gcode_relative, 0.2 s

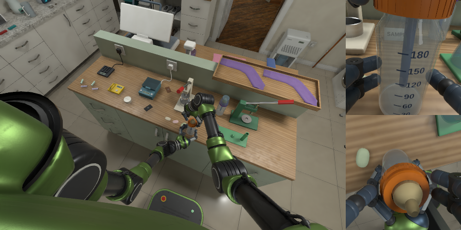R 572 77 134, -3 -16 -99, -20 -97 16, 62, tips 0 -40 145, 12 39 146, -12 40 146. L 565 75 48, 97 -18 -19, -18 -98 0, 50, tips 0 35 145, 12 -32 146, -12 -33 146. Base. Camera 99 25 948, 49 19 -85, 35 -94 0

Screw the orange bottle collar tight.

T1 G91 G1 X-0.7 Y0.0 Z0.3 A0.1 B0.0 C21.2 S62.5
T1 M100 (thumb) 0.0 -0.6 1.0
T2 G91 G1 X0.0 Y0.0 Z0.0 A0.0 B0.0 C0.0 S35.5
